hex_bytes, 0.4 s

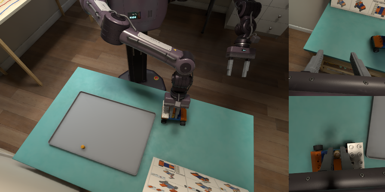R 142 727 325, -4 94 -34, -99 0 12, 14. L 438 607 485, -9 64 -76, -99 -1 12, 60. Base. Camera 807, 0 86 51, 100 0 0

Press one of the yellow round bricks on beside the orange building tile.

7FA7FF7F1800800800EEE8008037FB800800800756800800800
